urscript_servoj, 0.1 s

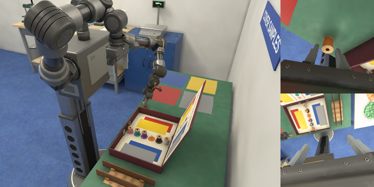R joints 144 30 -90 124 -84 54 -172, 343 -178 1362, 0 0 -100, 0 -100 0, 110. L joints 71 54 -115 119 -59 -10 -5, 278 321 844, -28 -13 -95, 43 -90 0, 47. Torso joints 842. Base. Camera 699 -841 1752, -30 77 -56, 93 37 0
servoj([2.5135, 0.5186, -1.5685, 2.1638, -1.4665, 0.9366, -3.0103]) # right
rq_move(0) # right
servoj([1.2388, 0.9434, -2.0151, 2.0771, -1.0367, -0.1827, -0.0849]) # left
rq_move(146) # left
set_torso([0.842])
set_base([0.000, 0.000, 0.0000])

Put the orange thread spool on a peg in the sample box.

servoj([2.5126, 0.5197, -1.5696, 2.1636, -1.4668, 0.9357, -3.0120]) # right
servoj([1.2227, 0.9224, -2.0418, 2.0381, -0.9991, -0.1894, -0.1111]) # left
rq_move(162) # left
